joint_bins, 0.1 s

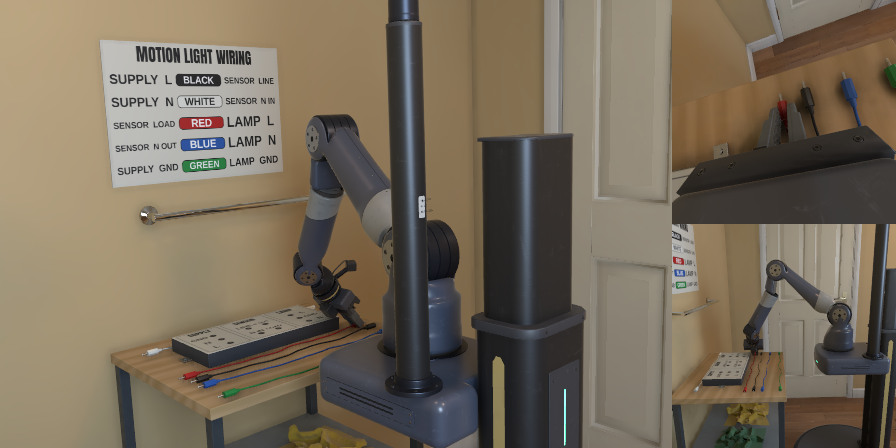R joints 11 60 89 -67 45 -45, 499 -231 16, 0 -66 -75, -100 -1 0, 12. Torso joints 486. Base. Camera -751 886 516, 75 -64 -15, -65 -76 -4

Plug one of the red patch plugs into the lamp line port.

130 122 129 136 126 118 0 128 128 128 128
